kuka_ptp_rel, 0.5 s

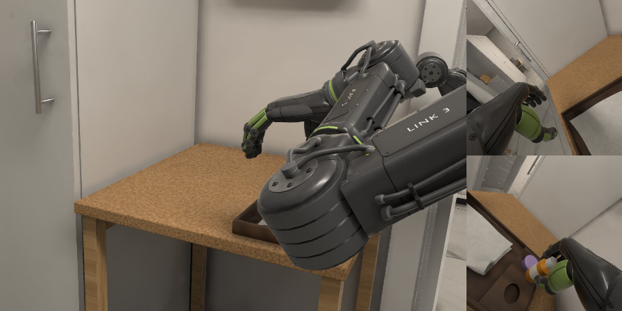R joints -15 37 23 133 43 -70 2, 395 -347 108, 25 -1 -97, 96 16 25, 27, tips 15 24 124, 21 67 125, 4 65 125, -12 60 122, -27 63 109. L joints 53 21 -71 129 8 -106 76, 429 16 150, 28 -5 -96, -96 0 -28, 60, tips 15 -9 125, 21 -85 126, 4 -84 125, -12 -84 122, -28 -87 109. Torso joints 418. Base. Camera 174 774 389, 38 -88 -29, -91 -41 5

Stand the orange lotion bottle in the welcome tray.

R: PTP_REL {A1 -8.06, A2 -2.27, A3 4.38, A4 4.31, A5 2.59, A6 2.34, A7 -3.66}
R: GRIP(12.5)
L: PTP_REL {A1 0.01, A2 -0.05, A3 -0.02, A4 -0.07, A5 -0.01, A6 0.00, A7 0.00}
